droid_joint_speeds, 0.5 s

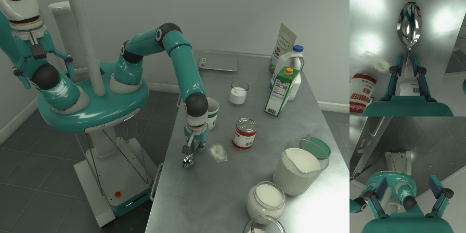R joints -22 8 82 -19 97 21, 399 -193 337, 0 0 -100, 0 -100 0, 96. L joints -8 55 67 -29 70 -37, 590 176 17, -9 15 -98, -86 -51 0, 24. Torso joints 523. Camera 1008 -213 667, -62 43 -66, 56 83 1

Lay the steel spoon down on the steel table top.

[0.00, 0.00, 0.00, 0.00, 0.00, 0.00, 0.00, 0.00, 0.00, 0.00, 0.00, 0.00, -0.02, 1.00, 0.000]
